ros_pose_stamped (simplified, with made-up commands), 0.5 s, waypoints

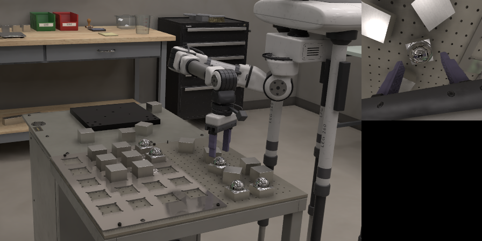R 585 176 72, 2 1 -100, 90 44 2, 66. Base. Camera 1393 1458 619, -44 -85 -29, -89 45 4
pose: {position: {x: 0.5853, y: 0.1762, z: 0.0718}, orientation: {x: 0.530, y: 0.848, z: 0.008, w: 0.004}}
gripper: {position: 0.0665}
base: {forward: 0.0000, left: 0.0000, turn_left: 0.000}

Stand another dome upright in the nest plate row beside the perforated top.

pose: {position: {x: 0.5811, y: 0.1773, z: 0.0269}, orientation: {x: 0.530, y: 0.848, z: 0.008, w: 0.002}}
